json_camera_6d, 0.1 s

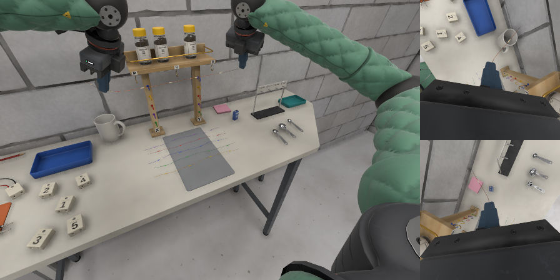R 118 -273 672, 9 42 90, 87 40 -28, 0. L -293 -147 515, -41 57 71, 16 -73 67, 0. Camera 503, 0 -78 -63
{"right": {"position": [0.118, -0.273, 0.672], "rotation": [0.484, -0.811, 0.329, 0.870, 0.405, -0.281], "gripper": 0.000}, "left": {"position": [-0.293, -0.147, 0.515], "rotation": [-0.901, -0.383, -0.205, 0.157, -0.726, 0.669], "gripper": 0.000}}

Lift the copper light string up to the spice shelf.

{"right": {"position": [0.114, -0.281, 0.676], "rotation": [0.482, -0.814, 0.325, 0.871, 0.405, -0.277], "gripper": 0.000}, "left": {"position": [-0.298, -0.155, 0.518], "rotation": [-0.899, -0.385, -0.206, 0.159, -0.728, 0.667], "gripper": 0.000}}
